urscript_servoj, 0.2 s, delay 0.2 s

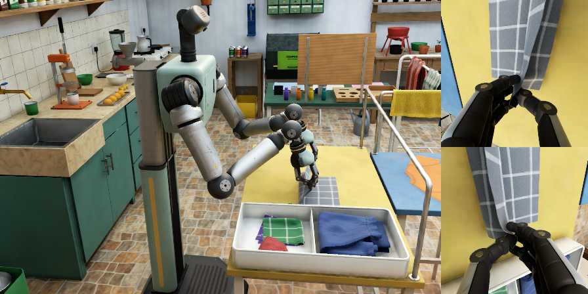R joints 22 14 -39 112 41 -108 1, 551 -121 96, 35 -1 -94, 94 -2 35, 0, tips 0 -8 145, 23 -4 144, 0 7 150, -23 -4 145. L joints 23 14 -40 110 43 -108 -2, 555 111 95, 35 0 -94, -94 1 -35, 0, tips 0 6 146, 23 1 145, 0 -8 150, -23 2 145. Torso joints 754. Base. Camera 484 -1654 869, -17 91 -37, 98 17 -4
servoj([0.3818, 0.2530, -0.6809, 1.9465, 0.7095, -1.8850, 0.0224]) # right
rq_move(255) # right
set_thumb([0.000, -0.008, 0.145]) # right
set_index([0.023, -0.004, 0.144]) # right
set_middle([0.000, 0.007, 0.150]) # right
set_ring([-0.023, -0.004, 0.145]) # right
servoj([0.4001, 0.2367, -0.7022, 1.9198, 0.7579, -1.8776, -0.0355]) # left
rq_move(255) # left
set_thumb([0.000, 0.006, 0.146]) # left
set_index([0.023, 0.001, 0.145]) # left
set_middle([0.000, -0.008, 0.150]) # left
set_ring([-0.023, 0.002, 0.145]) # left
set_torso([0.754])
set_base([0.000, 0.000, 0.0000])

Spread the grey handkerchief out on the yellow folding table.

servoj([0.4303, 0.1460, -0.5821, 1.7582, 0.6849, -1.9095, -0.0815]) # right
set_thumb([0.000, 0.000, 0.142]) # right
set_index([0.023, -0.004, 0.145]) # right
set_middle([0.000, -0.005, 0.145]) # right
servoj([0.4539, 0.1326, -0.6136, 1.7256, 0.7292, -1.9002, -0.1260]) # left
set_thumb([0.000, -0.005, 0.141]) # left
set_middle([0.000, 0.005, 0.144]) # left
set_ring([-0.023, 0.001, 0.145]) # left
set_base([0.000, 0.000, 0.0003])
